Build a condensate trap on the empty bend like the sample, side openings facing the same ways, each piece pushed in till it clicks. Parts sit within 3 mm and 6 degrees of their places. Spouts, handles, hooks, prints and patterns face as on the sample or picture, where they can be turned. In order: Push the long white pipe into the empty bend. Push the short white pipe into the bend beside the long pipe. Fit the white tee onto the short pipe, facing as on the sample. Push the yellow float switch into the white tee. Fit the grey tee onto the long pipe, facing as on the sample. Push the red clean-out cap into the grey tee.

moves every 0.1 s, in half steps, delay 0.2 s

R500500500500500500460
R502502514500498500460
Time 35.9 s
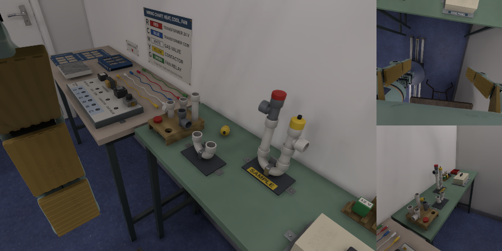C536 R492544257500600500561500421176e409375266

R503506534500498500460
R505514563500496500460
R506518585500492500460
R510520599500490500460
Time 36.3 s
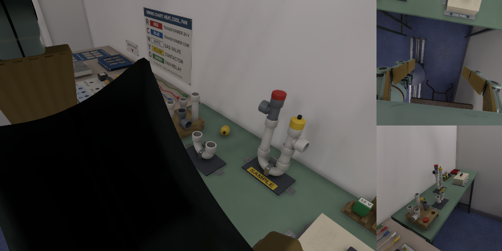C536 R492545265500600500562500422143e410376270

R509520603502488499460
R509520603502486499460
R509520603502486499460
R510522605504486499461
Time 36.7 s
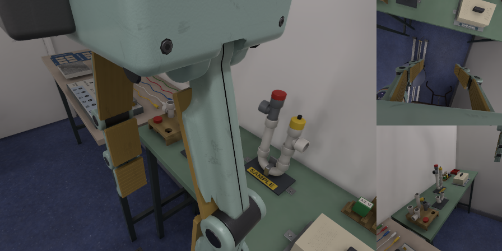C536 R494549287500600499569499428094e414379282

R510522605504486499500
R510520605504486499500
R510520605504486501500
R510520605504484501500
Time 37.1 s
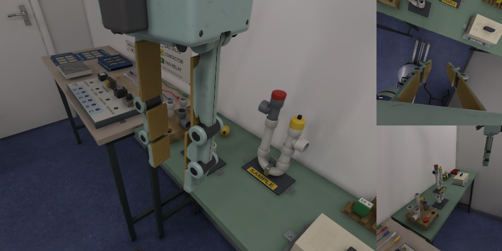C536 R496554310500600498576499435055e419383295

R508522606504484499500
R510522605506484498500
R512520605506484498500
R512520605504484499500
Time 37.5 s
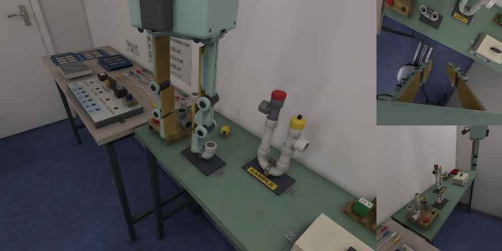C536 R498559333499600498584499445055e423388308

R510522605504482499500
R509522603504482499500
R509520603504484499500
R510520605504484499500
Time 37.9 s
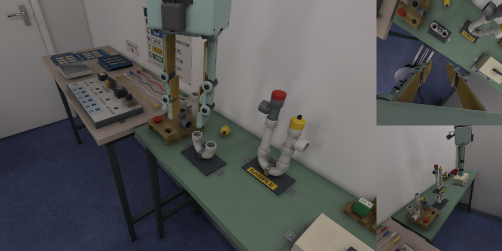C536 R500564356499600498590500456055e426395322

R512522605504484499500
R512522605504486499500
R512522605506486498500
R512522605506486498500
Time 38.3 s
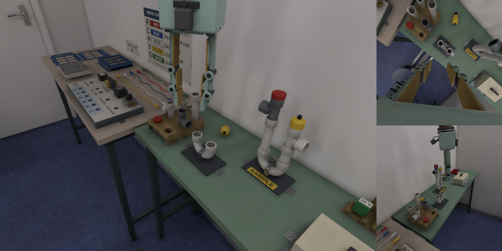C536 R502568380499600498594500467055e429404336

R512522605503486497500
R510524605503486497500
R511524603504488499500
R513526600504488499500
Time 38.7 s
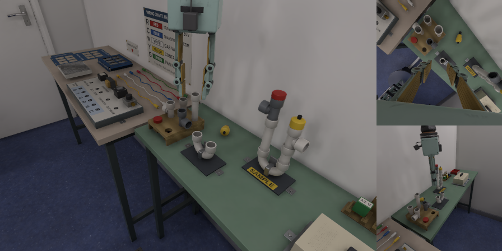C536 R504573403499600498597500478055e431414350

R511530603504488499500
R509530587503492497500
R507530564505494497500
R506526536
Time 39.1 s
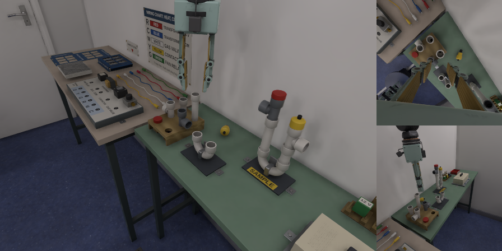C536 R506579425499600498599501485055e433428363

R504520514
R502512501
hold
hold
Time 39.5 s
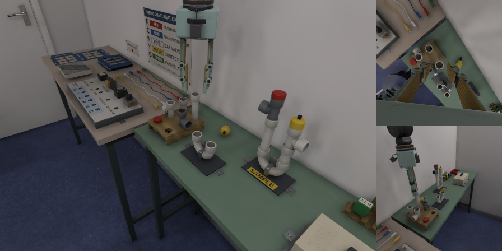C536 R507584429500600499599500487055e434432366

hold
R501510496
R502520493
R501528496
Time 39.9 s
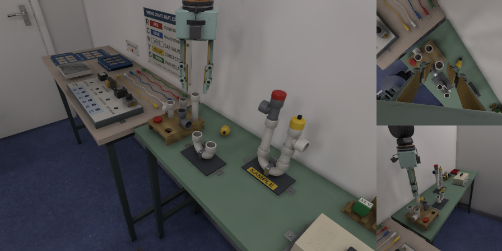C536 R507585429500600500599500487055e434432366

R499528498
R500524500
R500518500
R500508500
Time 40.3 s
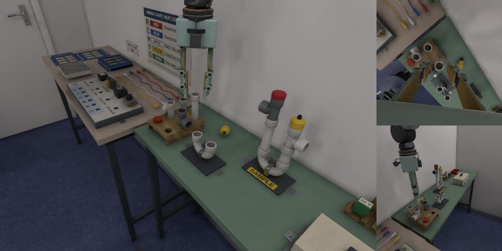C536 R507591428500600500599500487055e435435367

hold
hold
R500500500500500500465
hold
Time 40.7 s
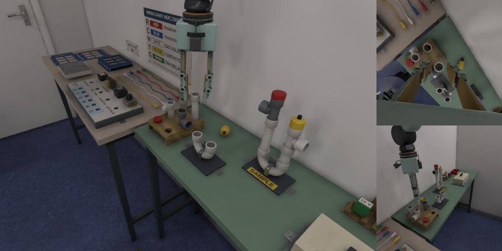C536 R507592428500600500599500487055e436435367

hold
hold
hold
hold
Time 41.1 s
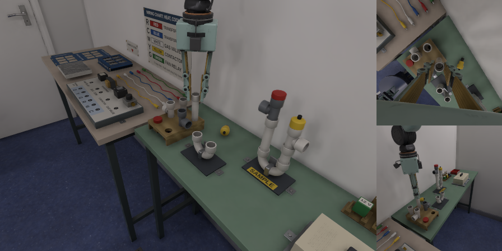C536 R507592428500600500599500487032e436435367

hold
hold
hold
hold
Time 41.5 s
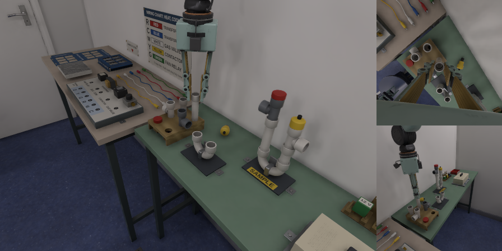C536 R507592428500600500599500487032e436435367

R500480500
R499460498
R499436488500504500500
R501430475500508500500
R501436448499514502500
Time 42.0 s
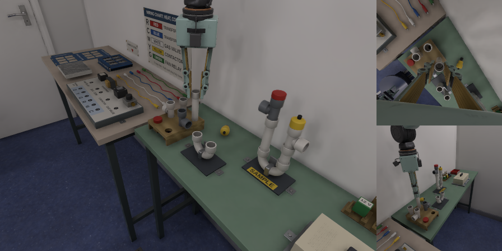C536 R507586428501600501599499486032e433430364

R502454423499518502500
R502472408499518502500
R501480404499520502500
R504488408498518501500
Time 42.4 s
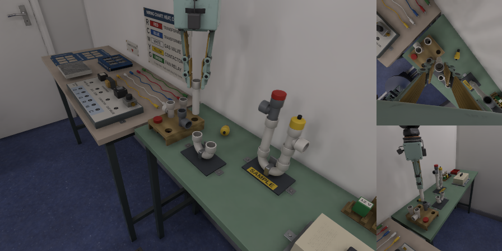C536 R507574415501600501597499475032e431418353

R504496414496514501500
R501508435496510501500
R502520460496506501500
R499522482
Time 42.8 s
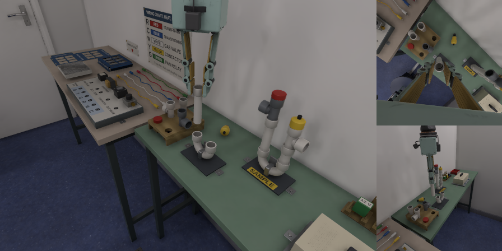C536 R508571395501600502593500463032e432411343

R501516496
hold
hold
hold
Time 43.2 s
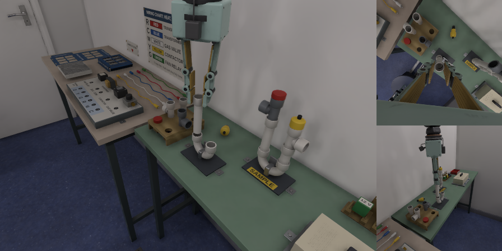C536 R508575392500600500592500462032e433412343

R500506500
R500512500
R500516500
R500514500
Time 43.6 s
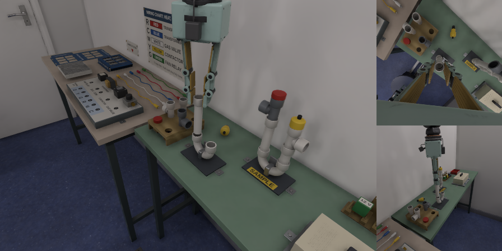C536 R508576392501600500592499462032e434413344

R500518500
R500522500
R500526500
R500526500
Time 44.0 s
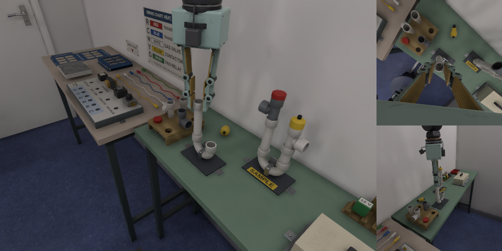C536 R508580392500600500592500462032e435415345

R500530500
R500538500
R500540500
hold
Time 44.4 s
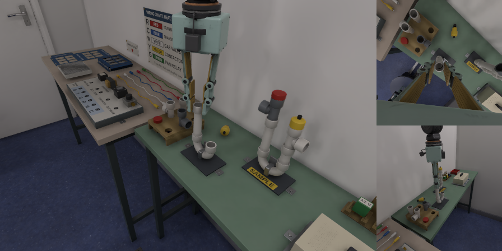C536 R508582392501600500592499462032e436416345

hold
R500518500
R500500500
R500494500
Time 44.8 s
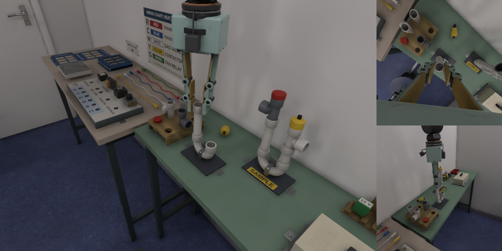C536 R508582392501600500592499462032e436416345

hold
hold
R500496500498500501511
R500500500
hold
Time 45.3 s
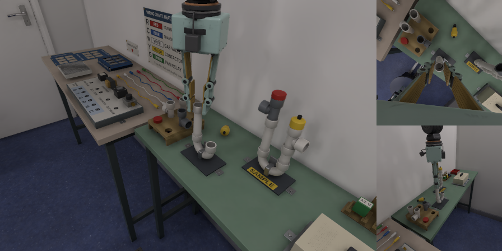C536 R508582392501600500592499462032e435416345

hold
hold
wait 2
R500478500
R499456504500500500503
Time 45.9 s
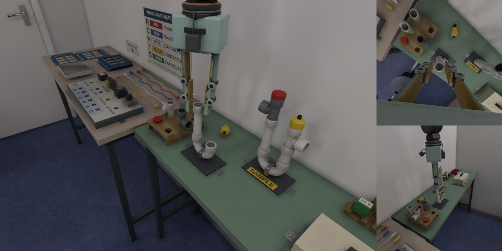C536 R508582392501600500592499462043e436416345

R492448531500496500500
R485458566500492500500
R479484591500488500500
R477506599500488500500
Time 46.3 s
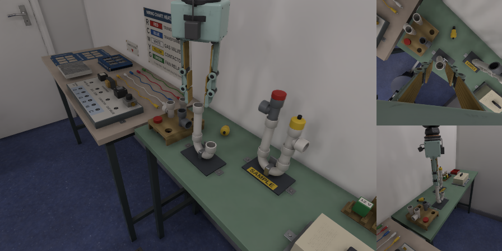C536 R507573397501600500593499464046e431412347

R478526601501486502500
R476530602501484502500
R477536597502486499500
R476544596502486499500
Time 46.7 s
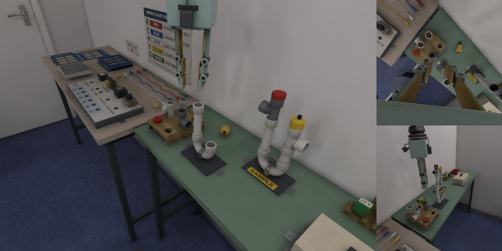C536 R501575418500600499596500473046e429421360

R480556586504486499500
R483566575504488499500
R490566546504492499500
R494558524504496499500
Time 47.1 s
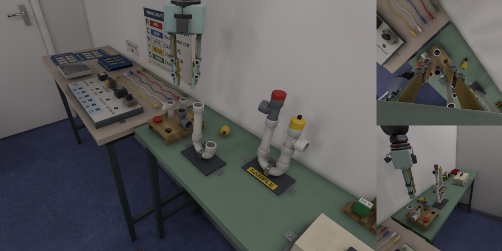C536 R497585438500600498599500484046e428434374

R500538506
R500522500
R499510498
hold
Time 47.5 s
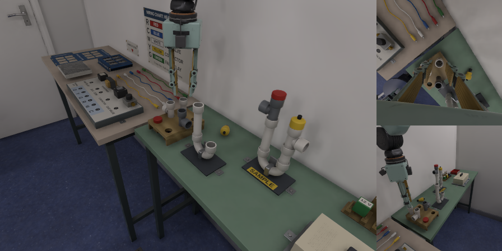C536 R495596443500600499599500487046e430440377

hold
R502498499
R500502500
R500512500
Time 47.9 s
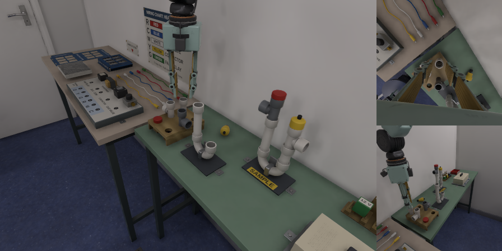C536 R495596443500600500599500486046e430439377

R500524500
R501530502
R500530500
R500524500
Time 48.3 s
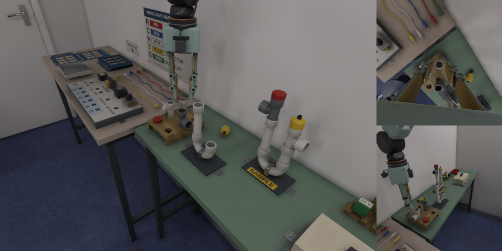C536 R496600443500600500599500486046e431442378

R500518500
R500508500
hold
R500500500
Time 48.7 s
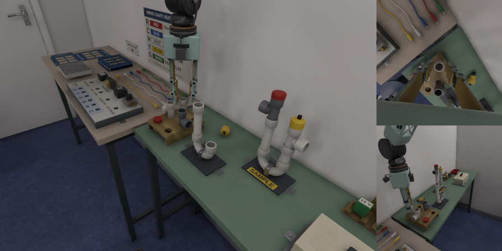C536 R496605443500600500599500486046e432445379

R500500500500500500474
hold
hold
hold
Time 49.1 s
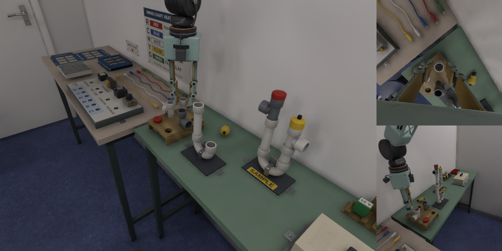C536 R496605443500600500599500486037e432445379

hold
hold
hold
hold
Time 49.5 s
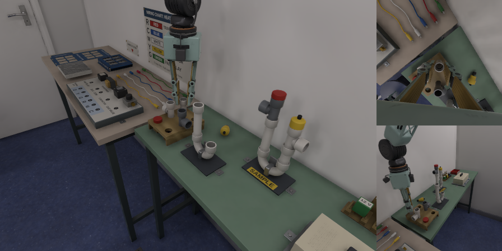C536 R496605443500600500599500486031e432445379

hold
hold
R500480500
R500456500
R500426500
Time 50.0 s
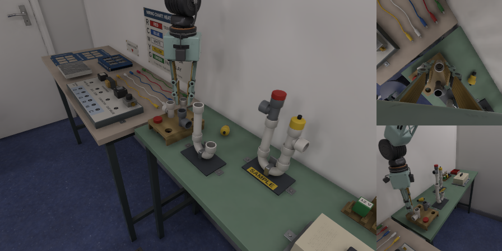C536 R496603443500600500599500486031e431444378

R500412500
R502402493
R505404482
R515418457
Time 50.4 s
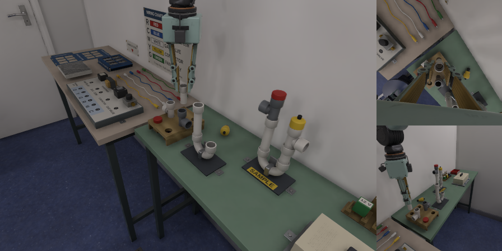C536 R496585443501600500599499486031e427432374

R524434434
R530448419
R530456411
R532460411
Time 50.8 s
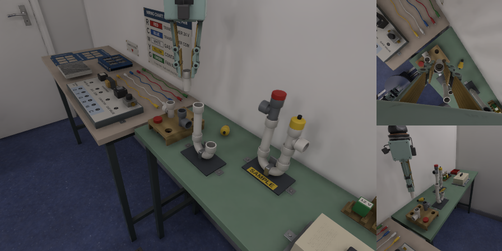C536 R500569430501600501599499487031e426420363

R532460411
R532460411
R532460411
R530460411
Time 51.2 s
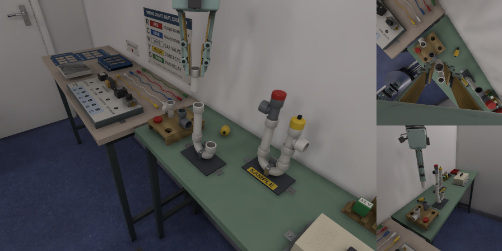C536 R507560410500600501599500486031e428411349

R532460411
R532464411
R530474413
R523516432
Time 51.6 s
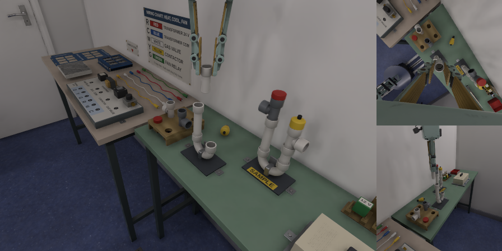C536 R514551390500600501599500487031e429404336

R517562454
R509594479
R501602496
R501600502
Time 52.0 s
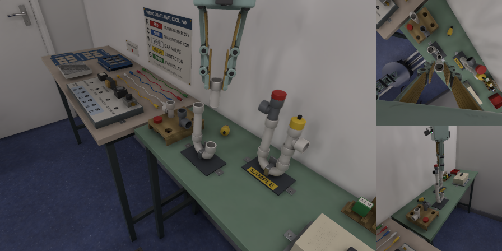C536 R518562379499600500599501486031e435408333

R501596502
R498580501
R498560501502500499500
R500536500
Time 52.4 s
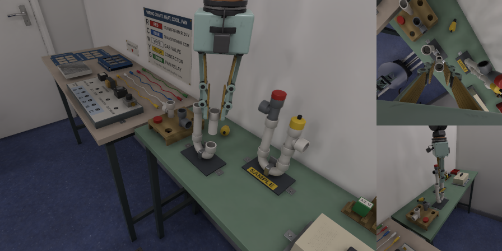C536 R518583379499600499599501487031e442418337

R500520500
R498508501
hold
hold
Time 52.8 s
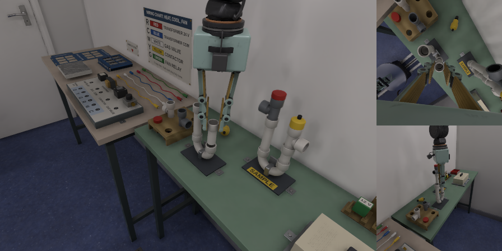C536 R518588379499600500599501486031e444421338

hold
R500506500
R500512500
R501516502
R501514502
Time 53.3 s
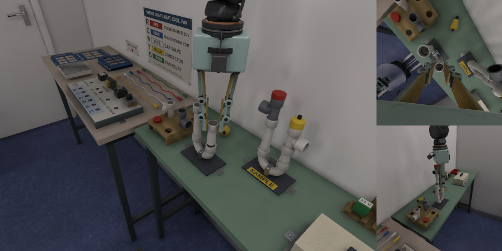C536 R518590379499600500599501487031e445422339

R500518500499500498500
R499522498
R500526500
R500528500
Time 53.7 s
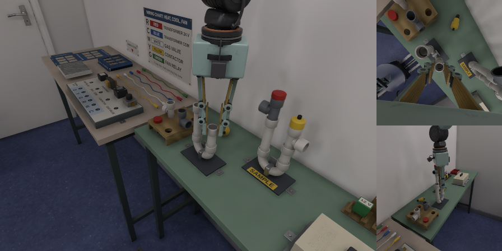C536 R518594379500600500599500487031e446424340

R500534500
R500540500
R500542500
hold
